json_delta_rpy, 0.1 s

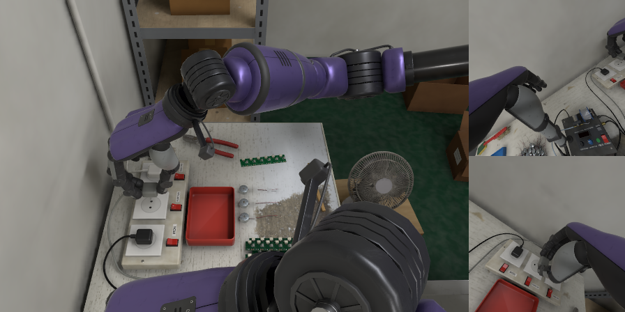R 1041 -218 122, 1 0 -100, 100 -1 1, 31, tips 26 54 217, 43 111 220, 12 111 220, -18 75 98, -39 73 89. L 911 205 321, 0 0 -100, -100 0 0, 168, tips 26 19 216, 37 -182 218, 7 -183 219, -22 -184 213, -49 -181 180. Camera 842 340 867, -1 -66 -75, -100 1 0

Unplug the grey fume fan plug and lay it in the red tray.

{"right": {"position": {"x": -17.7, "y": 3.1, "z": 0.4}, "grip": 0.10}, "left": {"position": {"x": 0.1, "y": 0.0, "z": 0.0}}}
